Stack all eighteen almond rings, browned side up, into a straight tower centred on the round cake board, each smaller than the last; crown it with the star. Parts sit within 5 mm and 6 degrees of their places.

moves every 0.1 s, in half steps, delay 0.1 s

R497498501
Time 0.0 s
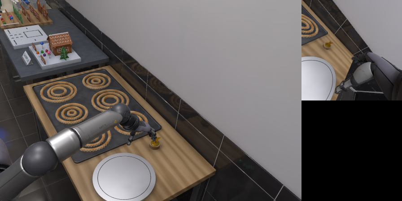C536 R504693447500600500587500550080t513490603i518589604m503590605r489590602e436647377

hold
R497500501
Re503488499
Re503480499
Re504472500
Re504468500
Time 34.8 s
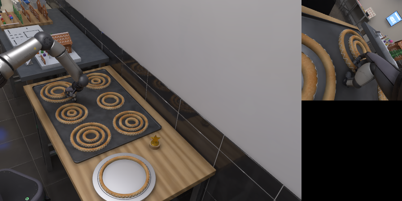C536 R400754580499600501419499559014t514522590i514562591m505536562r491534555e381649557

Rt501511496i502486495m500500497
Rm500500497r500500497
R498492499t501508497i501492497m500500497
R498480499t501508497r500500498
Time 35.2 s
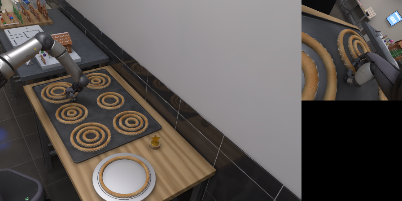C536 R400754580499600500419499559004t515528588i515553589m505536558r491534552e381650557

R498460499t501509497i501490497m500500497r500500498
R498436499t501510496i502489496r500500498
R498412499i502488495m500500497r500500498
R498394499t502511495i503487493r500501498
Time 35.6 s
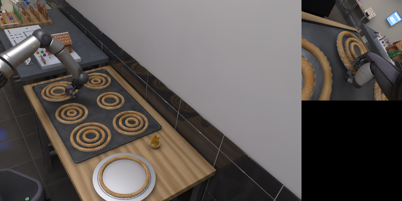C536 R400748580500600500419499559002t514530589i515553591m505536555r491534550e380646556

R501386494500508500500t502511495i503486492m500501498r500501498e468416474
R506386483500522500500e470414465
R517402462500536500500
R531428435500544500500t501510496i500485491m500501500r500501499
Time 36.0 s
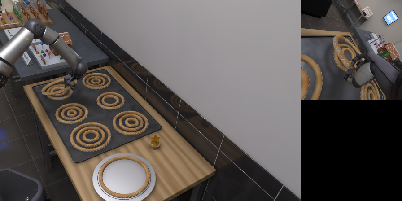C536 R401730579500600500423500564002t515530588i518553592m505537553r491535548e375633553

R543454414500548500500
R549472401500550500500
R552482394500552500500
R552486394500552500500
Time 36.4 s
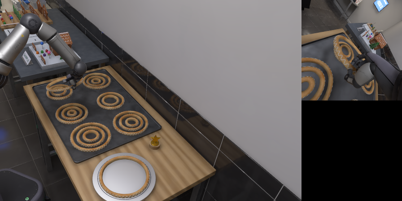C536 R408723566500600500442500582002t515530589i517553593m505538553r491536547e375624545

R553486392500552500500
R555486393500550500500
R555486393500550500500
R555486393500550500500
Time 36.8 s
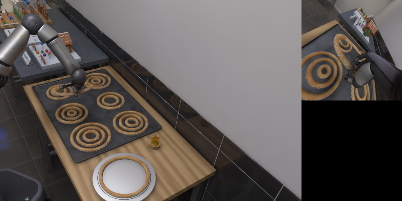C536 R417721549500600500468500595002t515530589i517553593m505538553r491536547e380621538

R554488395500552500500e535494448
R553488392500552500500t502510496i501485489r500501500
R553490392500552500500
R553490392500552500500
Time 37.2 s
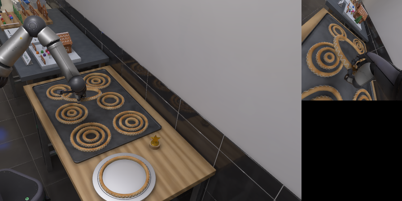C536 R426719532500600500496500600003t515530589i518553593m505538553r491536547e385620530

R554490395500550500500
R554492395500550500500
R555492393500550500500
R555492393500552500500
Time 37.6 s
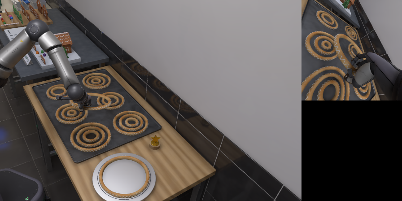C536 R435718515500600500523500597003t516530589i518553592m505538553r491536547e390621523

R555492393500552500500
R555494393501552498500e528520451
R555496393499552497500e528522451
R555496393499552497500e528524451
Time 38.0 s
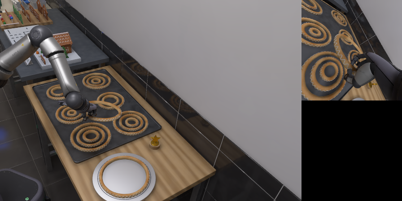C536 R444717498500600501550500587003t516530589i518553592m505538553r491536547e395624516

R555498393498552499500
R554498395500550500500
R554498395500550500500
R554498395500550500500
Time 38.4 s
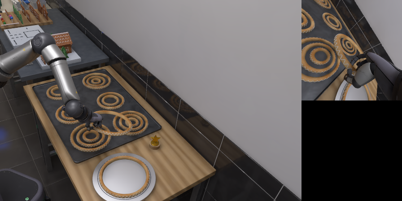C536 R453717481500600500572500569003t516530589i518553592m505538553r491536547e400629509

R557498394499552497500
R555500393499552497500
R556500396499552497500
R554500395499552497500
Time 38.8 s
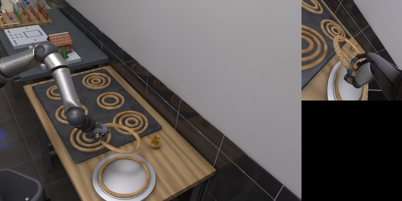C536 R462717464500600500589500546003t515529590i518552592m505538553r491536547e404635502

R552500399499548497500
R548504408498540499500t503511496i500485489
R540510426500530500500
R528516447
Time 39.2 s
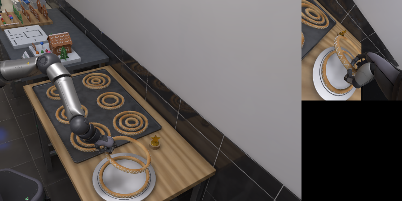C536 R471718448500600500597500523003t515529590i516552592m505538553r491536547e407643495

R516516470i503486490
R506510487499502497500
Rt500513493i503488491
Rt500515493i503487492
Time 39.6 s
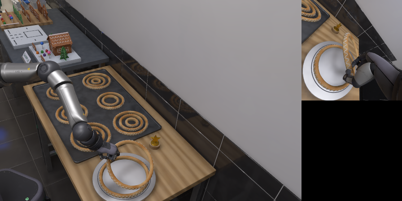C536 R474721442500600500598500517004t517527592i515551590m505538553r491536547e409649490

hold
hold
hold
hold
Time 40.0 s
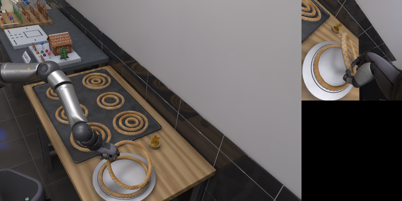C536 R474721442500600500598500517004t517528592i515551591m505538553r491536547e409649490

hold
hold
R491512500
R483528499t500515491
R471556496e499510482
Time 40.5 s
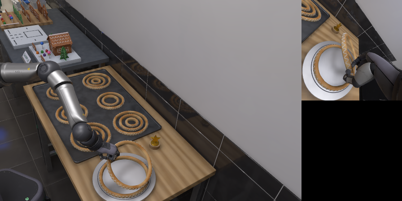C536 R474721442500600500598500517004t517528592i515551591m505538553r491536547e409649490

R465574495
R467584496
R472584498
R480574500
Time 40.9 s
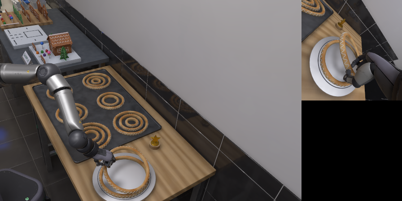C536 R469731441500600500598500517003t517528592i515550590m505538553r491536547e409651487

R487560501
R491544500t500516490i502489494
R496530500
R497518501
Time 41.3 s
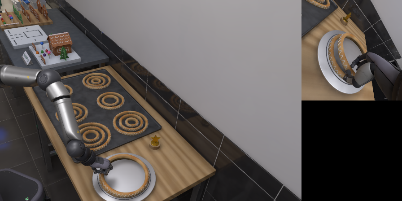C536 R467742441500600500598500518003t516528593i516549589m505538553r491536547e409656484

hold
hold
Rt500516489i499491496
hold
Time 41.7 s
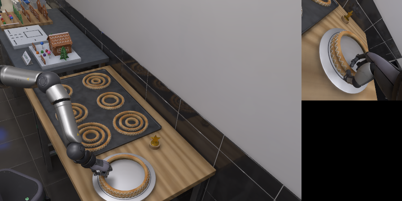C536 R467745441500600500598500517003t516528593i518548589m505538553r491536547e409658483

hold
R498500504500502500500t502514491i501493498
R498504505t502513491i501494498
Rt502512492i501495499
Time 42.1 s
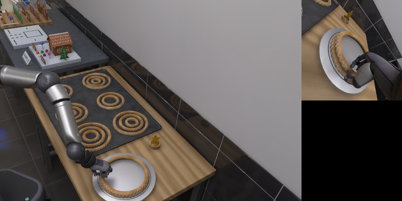C536 R467745441500600500598500517003t515528593i516549589m505538553r491536547e409658483

R498502505500502500500t501510494i501494497
R498500504t501509495
Rt501508496i501494498
hold
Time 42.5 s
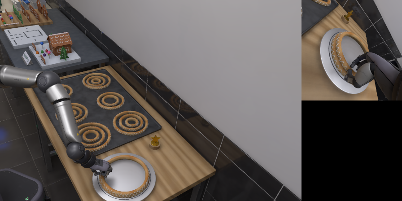C536 R467745442500600500599500516001t515530590i515550591m505538553r491536547e409657483

hold
R498498510500506500500
R496498518500510500500
R495498520i501495498
hold
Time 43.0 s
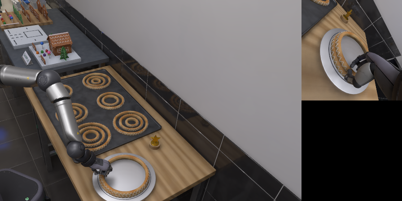C536 R467745443500600500599500513001t515530590i516550591m505538553r491536547e409656484

R499500508t501507496
hold
R499500502
hold
hold
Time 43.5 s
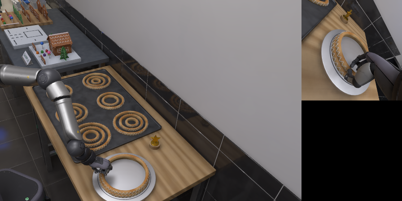C536 R466745444500600500599500512001t515530590i516550591m505538553r491536547e409655485

R497502501t500503499i500497499
Rt500499500i500499500
R499500502t500498500i500502500
R499494502t500497500i500503500
R499480502t500496500i500505500
R499468502t499494500i499505500m500499504r500499503
R497470501m500499506r500499504
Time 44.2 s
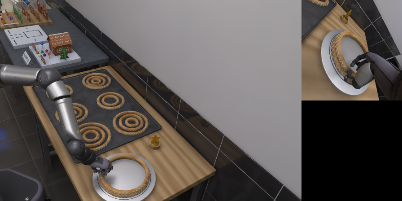C536 R467744444500600500599500512006t515527590i516554591m505538553r491536547e409655485

Rt499496500m500499506r500499504
Rm500500505r500499504
Rr500499504
Rm500500502
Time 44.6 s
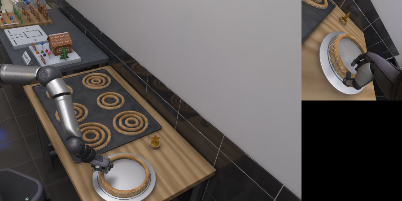C536 R466741444500600500599500512011t514522590i515556591m505537560r491535553e409653486

Rr500499502
R498494504t500499500i499502500m500500501
R495484506
R491472511500498500500
R480470524500488500500e494470513
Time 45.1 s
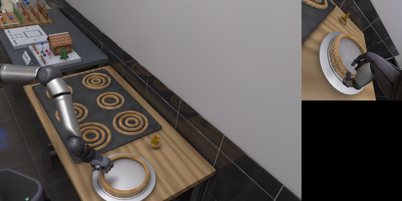C536 R466741444500600500599500512013t514522590i514558591m505537562r492534555e409652487

R470478537500474500500
R462488544500462500500
R460496550500454500500
R457500551500450500500
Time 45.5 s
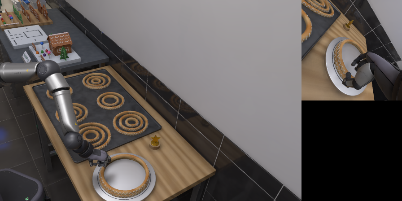C536 R463737449500600500597500522013t514521590i514558591m505537562r492534555e408648489

R459502552500450500500
R457504551500450500500
R457504551500450500500
R457504551500448500500
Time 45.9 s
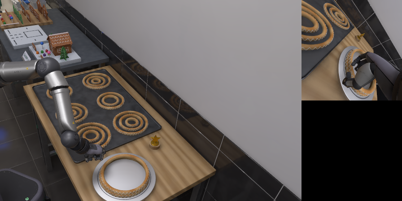C536 R456738456500600500588500548013t514521590i514558591m505537562r492534555e408646491

R458504549500448500500
R457506551502450501500
R457506551502450501500e498492504
R457504551500450500500e498490504
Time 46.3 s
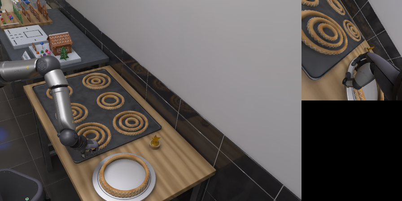C536 R450739464501600500571500570013t514521590i514558591m505537562r492534555e407644492

R460506550500450500500
R460508550500448500500
R461514548500450500500
R462524544500450500500
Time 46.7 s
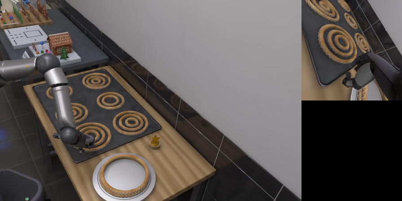C536 R443740472501600500549500587013t514521590i514558591m505537562r492534555e407643493

R467532540500454500500
R476538529500466500500
R485538519
R491526509
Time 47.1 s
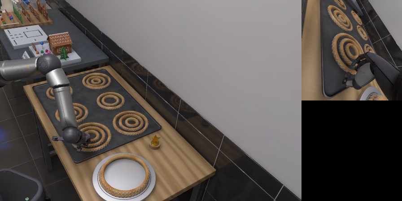C536 R438744478501600500526500597013t514521590i514558591m505537562r492534555e408644494

R496514505
hold
hold
hold
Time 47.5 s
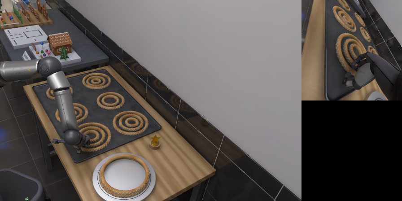C536 R437748479501600500522500598013t514521590i514558591m505537562r492534555e408646493

hold
R497498501
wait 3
R498510504499500502500
R500520509501502503500
R504520521
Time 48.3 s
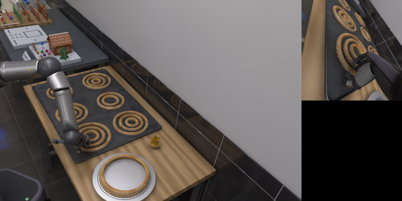C536 R437749480500600500522500597013t514521590i514558591m505537562r492534555e408646493

R506510531
R504500530
R503492519
R497492497
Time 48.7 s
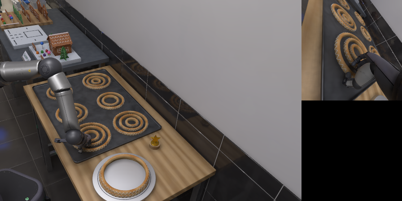C536 R438751484499600501523500597013t514521590i514558591m505537562r492534555e409647493

R495496478e499504488
R493512477e500512480
R495524487
R496524494
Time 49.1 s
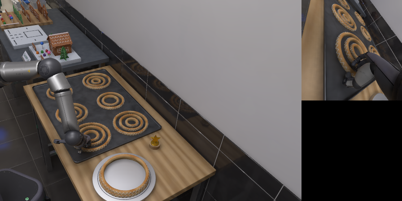C536 R438751481500600500523500597013t514521590i514558591m505537562r492534555e408647492

hold
hold
hold
Ri500499501
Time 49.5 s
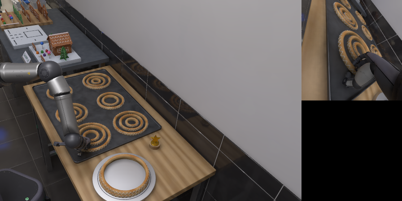C536 R437753481500600501523499597013t514521590i514558591m505537562r492534555e409650490

hold
Rt501504500i500501501
hold
Rt500504500i500501500
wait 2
Rt500501500
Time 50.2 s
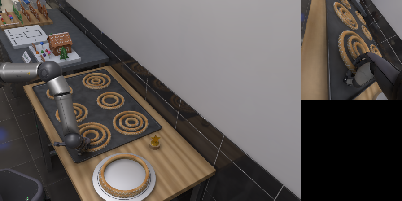C536 R437754481500600501523499597009t514526590i514559591m505537562r492534555e409650490

Rt500499500i500498500
Rt501504498i501493498m500500498r500500498
Rt501509495i502488495m500500497
Rt501510495i502489495r500500497
Rt501510496i502491497m500500497
Rr500500498
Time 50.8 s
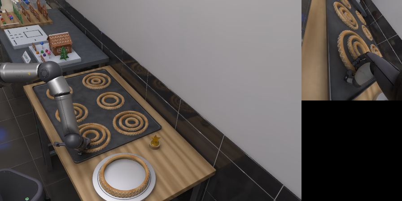C536 R437754481499600501523500597003t515529589i515553589m505537560r492534553e409650490

R499496502i502490496m500500497r500500498
R499488502t500511494i501489495r500500498
R499472502i501488495m500500497r500500498
R499448502
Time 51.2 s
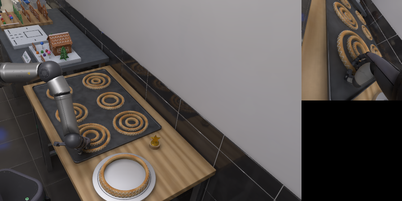C536 R438753481499600501523500597002t515530590i516553590m505537556r492534550e409650490

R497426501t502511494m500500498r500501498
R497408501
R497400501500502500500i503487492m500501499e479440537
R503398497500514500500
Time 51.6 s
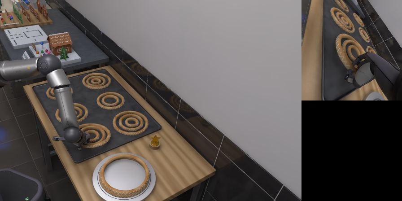C536 R438744481500600500523500597002t515530589i515554592m505537554r492534548e407643495

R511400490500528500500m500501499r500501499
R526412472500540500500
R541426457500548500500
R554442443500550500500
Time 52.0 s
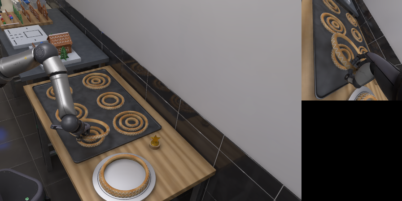C536 R439728479500600500534500594002t515531589i517554592m505538553r491535547e404634500

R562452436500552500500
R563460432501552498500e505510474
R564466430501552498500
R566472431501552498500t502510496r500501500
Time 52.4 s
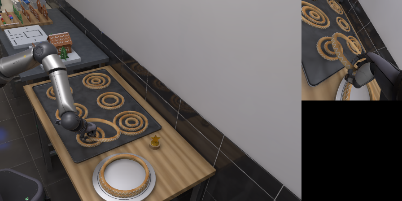C536 R449720469499600500559501581002t515531589i517554592m505538553r491536547e404634499

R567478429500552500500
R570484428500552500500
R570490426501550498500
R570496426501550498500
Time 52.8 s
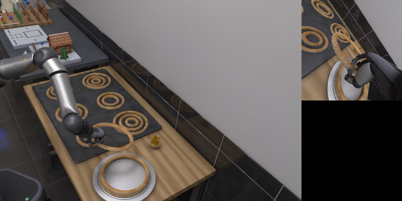C536 R459716458499600500580501561002t515531589i517554592m505538553r491536547e405638495

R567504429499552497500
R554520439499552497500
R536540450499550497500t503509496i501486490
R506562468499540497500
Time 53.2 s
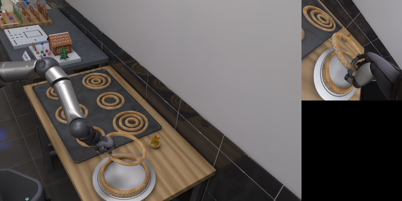C536 R470717446499600501593501536002t515531589i517554592m505538553r491536547e408646489

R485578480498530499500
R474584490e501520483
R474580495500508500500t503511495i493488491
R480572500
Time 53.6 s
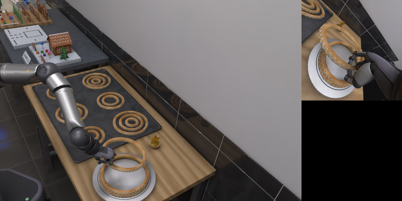C536 R471728442500600500598500518002t515530590i525551591m505538553r491536547e408650487

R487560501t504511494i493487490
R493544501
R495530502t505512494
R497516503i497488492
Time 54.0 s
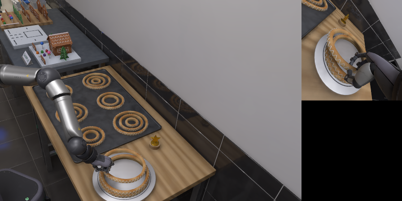C536 R468739441499600501599500517003t515529590i520551591m505538553r491536547e409654484

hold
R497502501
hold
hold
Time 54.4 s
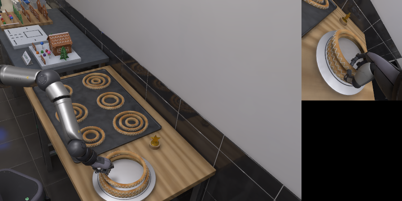C536 R468741441500600501599500517003t516529591i519551590m505538553r491536547e409656483

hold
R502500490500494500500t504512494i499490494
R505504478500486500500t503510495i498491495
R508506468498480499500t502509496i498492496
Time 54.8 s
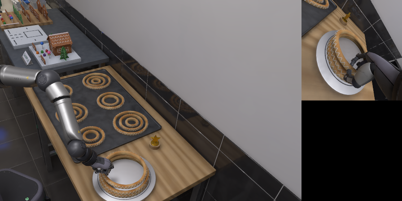C536 R468741441500600501598500517003t517529591i518551590m505538553r491536547e409656483

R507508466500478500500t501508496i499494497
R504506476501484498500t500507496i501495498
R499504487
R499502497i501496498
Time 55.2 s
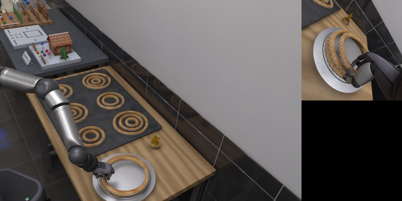C536 R470743436499600501596500528004t518528591i515552590m505538553r491536547e408664478

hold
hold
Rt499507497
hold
